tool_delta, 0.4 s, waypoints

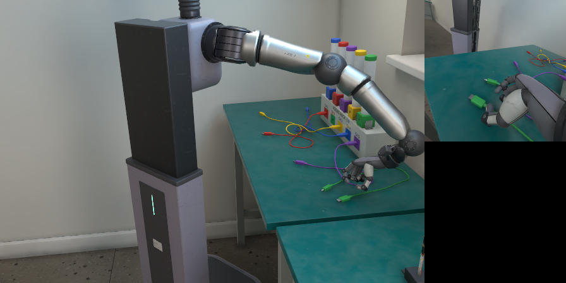R 358 620 1122, -49 83 -27, -48 0 87, 16, tips 14 19 90, 14 59 92, 5 36 62, -8 34 56. Base. Camera 653, -2 38 92, 100 5 0

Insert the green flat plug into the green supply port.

R496499541t500500500m500500500r500500499 B500500500
